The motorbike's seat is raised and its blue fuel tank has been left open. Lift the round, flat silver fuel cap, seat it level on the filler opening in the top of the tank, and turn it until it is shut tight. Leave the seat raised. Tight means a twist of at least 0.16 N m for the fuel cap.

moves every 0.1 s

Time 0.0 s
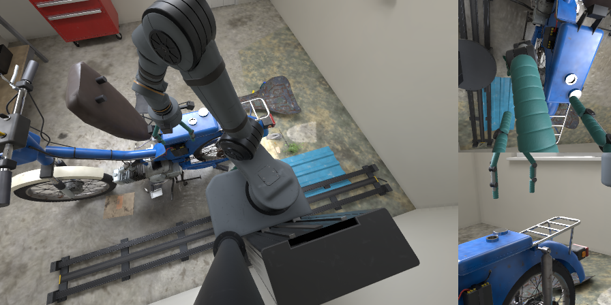C566 R446661344498600506408496538128e482542323

hold
R501501502498506501500
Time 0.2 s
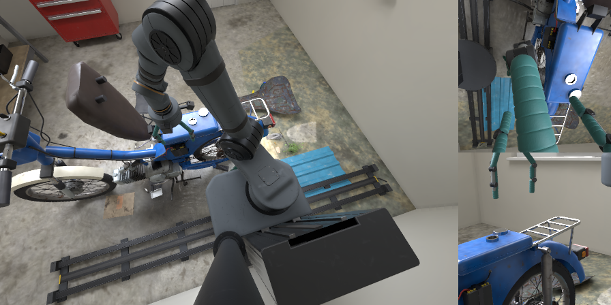C566 R446661344498600506408496539128e482542323

R501501506496515503500
R502502511493526504500
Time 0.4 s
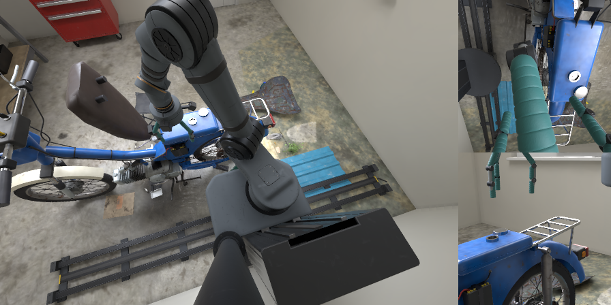C566 R447662346496600502415495552128e483542324

R504504515489536506496
R503505517487540507500
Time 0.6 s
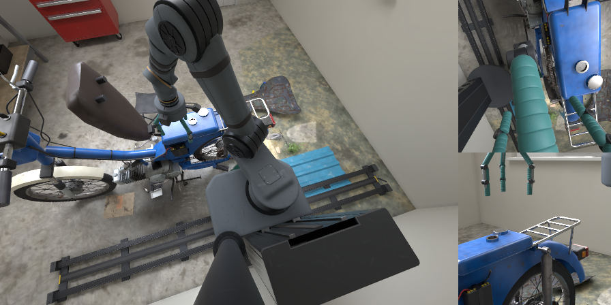C566 R448663349491599495434498575125e485543329

R503505519486542506494
R503505520486542506500
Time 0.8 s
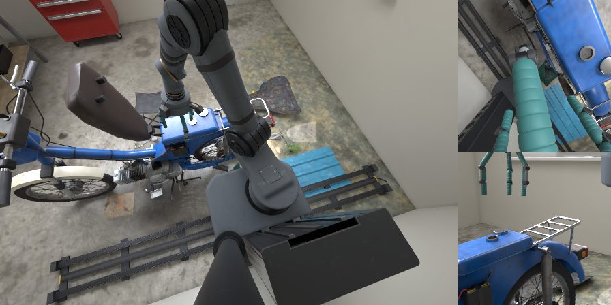C566 R448664354484598489462505593121e487545335

R503505520486542505500
R503506521485542505500
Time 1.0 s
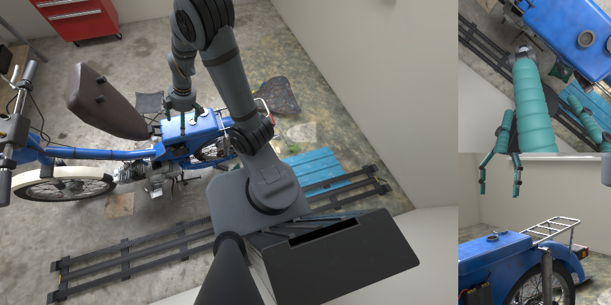C566 R449665358476596485494514599121e490547341

R503507523485541505495
R504508525485541504500
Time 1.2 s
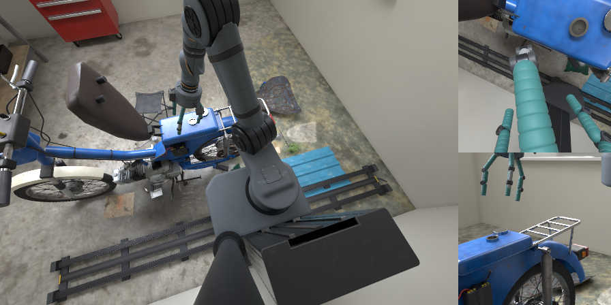C566 R450667363468593483524526593117e493549347

R505510527485542504495
R507513530485541503500
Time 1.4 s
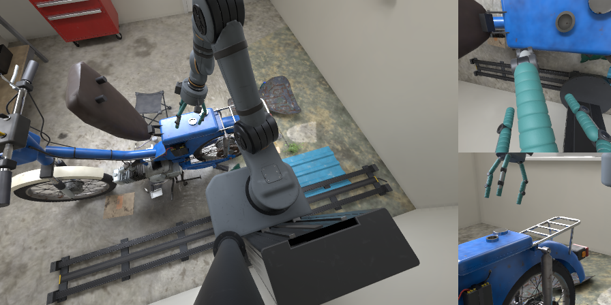C566 R451670369460590483552537577113e496552353

R509515534485541503492
R510519540486539502500
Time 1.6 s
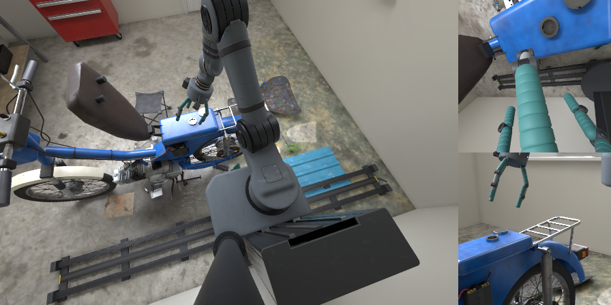C566 R453673377453587487572546552107e499555360

R512524548489534499488
R512527552496519495500
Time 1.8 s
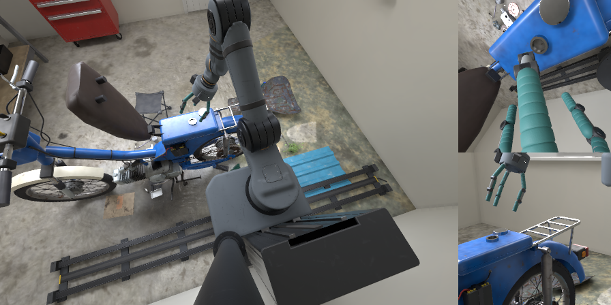C566 R456679388452587491582548530099e501561367

R511527552504498491491
R510526544511480486500
